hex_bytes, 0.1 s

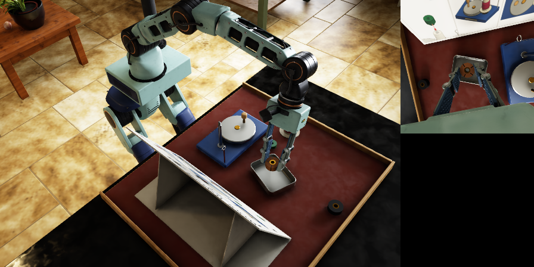R 143 830 655, -19 96 -22, -77 0 64, 39. Base. Camera 1853, -6 73 68, 100 8 0

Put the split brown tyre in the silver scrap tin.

7C88038A4800800800C96800800800
